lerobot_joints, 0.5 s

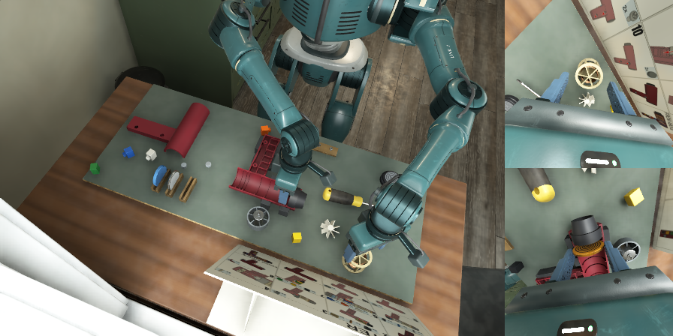R joints 99 -8 -115 50 -66 76 -36, 542 56 77, 0 0 -100, 100 -1 0, 56. L joints 88 25 -85 45 -97 90 -117, 636 263 96, 3 3 -100, 68 -73 0, 72. Torso joints 346. Base. Camera 973 99 839, -51 -16 -85, -36 93 3
{"right_j1.pos": 98.9, "right_j2.pos": -8.0, "right_j3.pos": -115.3, "right_j4.pos": 50.3, "right_j5.pos": -65.8, "right_j6.pos": 76.1, "right_j7.pos": -36.2, "right_grip.pos": 51, "left_j1.pos": 87.6, "left_j2.pos": 24.7, "left_j3.pos": -85.4, "left_j4.pos": 44.8, "left_j5.pos": -96.6, "left_j6.pos": 89.8, "left_j7.pos": -117.1, "left_grip.pos": 66, "t1.pos": 346.0, "forward.pos": 0.0, "left.pos": 0.0, "turn_left.pos": 0.0}

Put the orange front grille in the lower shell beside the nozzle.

{"right_j1.pos": 98.3, "right_j2.pos": -5.8, "right_j3.pos": -115.6, "right_j4.pos": 52.6, "right_j5.pos": -64.3, "right_j6.pos": 71.9, "right_j7.pos": -36.9, "right_grip.pos": 47, "left_j1.pos": 87.6, "left_j2.pos": 24.6, "left_j3.pos": -85.4, "left_j4.pos": 44.7, "left_j5.pos": -96.6, "left_j6.pos": 89.8, "left_j7.pos": -117.1, "left_grip.pos": 66, "t1.pos": 345.1, "forward.pos": -0.2, "left.pos": -0.2, "turn_left.pos": 0.0}
